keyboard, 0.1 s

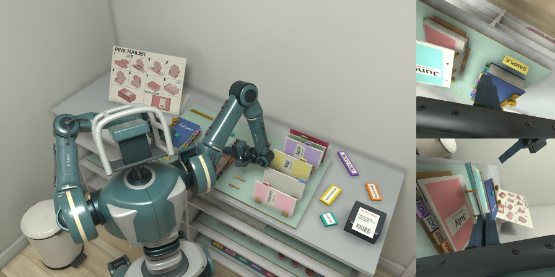R 68 1111 1093, -81 30 50, -25 -96 16, 3. L -159 1087 1109, 32 91 27, -90 20 38, 0. Base. Camera 1233, 0 69 72, 100 -1 0

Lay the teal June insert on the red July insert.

R> f3 l1 x3
